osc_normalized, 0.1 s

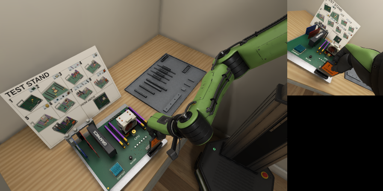R 385 -499 160, -4 -1 -100, -22 -97 1, 2, tips 15 38 125, 23 56 126, 5 54 125, -10 43 56. Base. Camera 637 -396 730, -53 -33 -78, -53 85 0

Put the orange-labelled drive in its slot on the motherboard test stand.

[0.002, 0.000, -0.020, -0.006, -0.020, 0.035, 1.00, 0.000, 0.000, 0.000, 0.000, 0.000, 0.000, 0.000, 0.000, 0.000, 0.000, 0.000, 0.000, 0.000, 0.000, 0.000]
